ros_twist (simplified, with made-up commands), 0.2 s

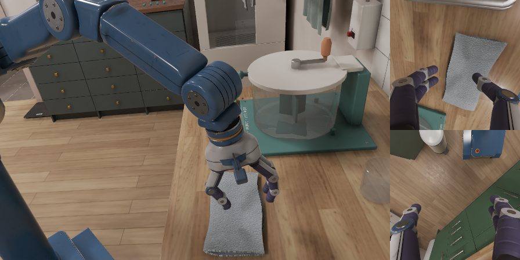R 521 -384 203, 1 0 -100, -1 100 0, 126, tips 0 -75 146, 12 74 147, -12 74 147. L 718 384 69, 13 13 -98, -61 -77 -18, 65, tips 0 42 146, 12 -40 147, -12 -40 147. Camera 1020 58 527, -66 50 -55, 66 74 -13

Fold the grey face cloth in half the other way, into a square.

right_twist: {linear: {x: 0.000, y: 0.000, z: 0.000}, angular: {x: 0.00, y: 0.00, z: 0.00}}
right_gripper: {position: 0.126}
right_thumb: {thumb_x: 0.000, thumb_y: 0.000, thumb_z: 0.000}
right_index: {index_x: 0.000, index_y: 0.000, index_z: 0.000}
right_middle: {middle_x: 0.000, middle_y: 0.000, middle_z: 0.000}
left_twist: {linear: {x: -0.037, y: -0.018, z: 0.021}, angular: {x: -0.11, y: 0.01, z: 1.01}}
left_gripper: {position: 0.079}
left_thumb: {thumb_x: 0.000, thumb_y: 0.000, thumb_z: 0.000}
left_index: {index_x: 0.000, index_y: 0.000, index_z: 0.000}
left_middle: {middle_x: 0.000, middle_y: 0.000, middle_z: 0.000}
